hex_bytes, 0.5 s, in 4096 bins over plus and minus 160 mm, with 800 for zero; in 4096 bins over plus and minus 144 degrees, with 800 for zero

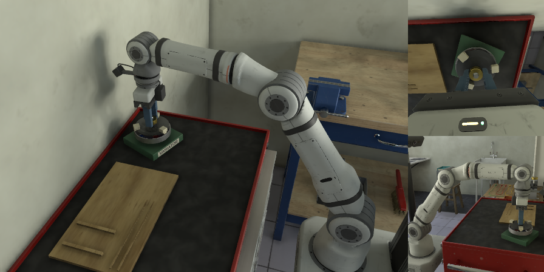R -153 621 865, 0 100 0, 23 0 97, 30. Base. Camera 708, 0 62 78, 100 0 0

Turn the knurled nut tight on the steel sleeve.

8008008007FF7FF708966800800800
